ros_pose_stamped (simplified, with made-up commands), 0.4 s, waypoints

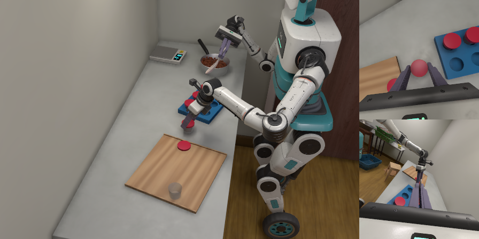R 395 -82 224, 23 94 -24, 91 -12 40, 3. L 528 235 51, 36 -22 -91, -52 -85 0, 58. Base. Camera 453 1499 1091, 7 -77 -63, -100 -10 1
right_pose: {position: {x: 0.3947, y: -0.0821, z: 0.2239}, orientation: {x: -0.504, y: -0.605, z: -0.554, w: 0.271}}
right_gripper: {position: 0.0034}
left_pose: {position: {x: 0.5276, y: 0.2352, z: 0.0507}, orientation: {x: 0.939, y: -0.265, z: 0.210, w: 0.057}}
left_gripper: {position: 0.0576}
base: {forward: 0.0000, left: 0.0000, turn_left: 0.000}

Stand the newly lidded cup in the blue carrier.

right_pose: {position: {x: 0.3948, y: -0.0820, z: 0.2237}, orientation: {x: -0.505, y: -0.605, z: -0.554, w: 0.268}}
right_gripper: {position: 0.0000}
left_pose: {position: {x: 0.5276, y: 0.2352, z: 0.0907}, orientation: {x: 0.940, y: -0.263, z: 0.208, w: 0.057}}
left_gripper: {position: 0.0557}
